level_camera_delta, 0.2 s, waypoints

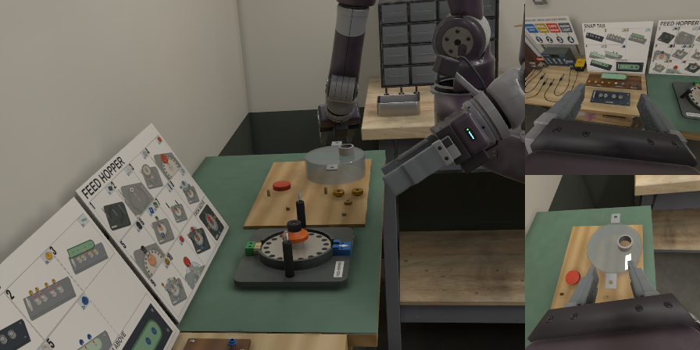R 133 535 1747, -4 72 69, 100 1 5, 54. L 143 340 906, -87 50 -1, 12 23 97, 94. Base. Camera 678, -3 33 94, 100 10 0

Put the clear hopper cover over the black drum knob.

R518501553500520500500 L500500500500500500500 B500500500
